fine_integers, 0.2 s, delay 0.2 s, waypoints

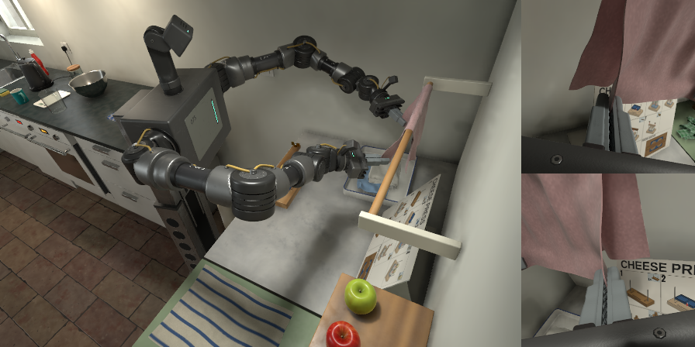R 721 -10 369, 91 37 -20, 34 -93 -15, 2. L 781 201 370, 62 -76 -21, -75 -65 15, 2. Base. Camera 667 -805 1026, -31 69 -66, 95 29 -14
72088,-975,36918,-21946,-2531,-17311,191,78051,20060,37010,19147,-7336,14386,206,0,0,0

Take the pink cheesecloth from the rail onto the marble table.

67806,-361,40593,-23186,-1567,-14333,31,73254,21080,40517,20786,-6707,11763,448,4,0,-2
